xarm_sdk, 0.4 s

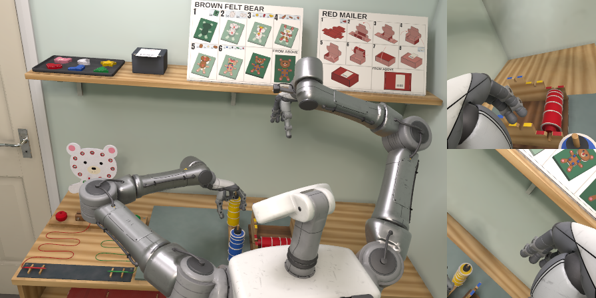R 533 -90 582, 0 0 -100, 100 0 0, 104, tips 9 -10 133, 25 112 135, 6 113 135, -11 113 131. L 567 34 227, -20 -22 -96, -37 92 -13, 70, tips 11 -7 134, 26 -94 136, 7 -94 136, -11 -44 71. Base. Camera -527 322 1058, 87 -19 -46, -18 -98 7
right.set_servo_cartesian([533.1, -89.6, 581.7, -179.9, 0.1, 90.0])
right.set_gripper_position(850)
right.move_thumb(8.8, -10.0, 133.1)
right.move_index(24.9, 112.3, 134.9)
right.move_middle(6.5, 112.7, 135.3)
right.move_ring(-11.4, 113.1, 131.3)
left.set_servo_cartesian([567.3, 34.5, 227.1, -172.1, -15.4, -159.9])
left.set_gripper_position(576)
left.move_thumb(11.5, -7.4, 134.4)
left.move_index(25.8, -93.9, 135.7)
left.move_middle(6.8, -93.9, 135.7)
left.move_ring(-10.7, -43.5, 71.0)
base.move(0.0, 0.0, 0.0)

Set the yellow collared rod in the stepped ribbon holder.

right.set_servo_cartesian([532.6, -89.8, 581.9, -179.9, 0.0, 90.0])
right.move_thumb(8.8, -9.9, 133.1)
right.move_middle(6.5, 112.7, 135.4)
left.set_servo_cartesian([611.8, 40.3, 216.5, -167.5, -27.3, -149.5])
left.set_gripper_position(578)
left.move_thumb(11.9, -7.4, 133.7)
left.move_index(25.8, -94.2, 135.7)
left.move_middle(6.8, -94.3, 135.7)
left.move_ring(-10.7, -43.5, 71.1)
base.move(-0.1, -0.1, 0.0)
